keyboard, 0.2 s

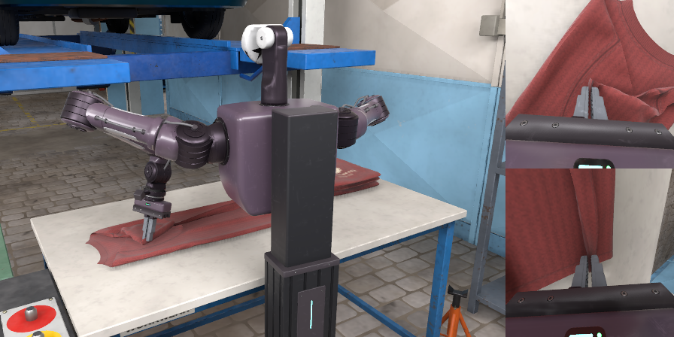R 53 656 1711, -31 80 52, -42 -61 68, 5. L -333 648 1351, -18 97 -19, -89 -8 45, 4. Base. Camera 681, 0 30 95, 100 0 0

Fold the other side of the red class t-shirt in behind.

R> r1 z11 L> f1 z14
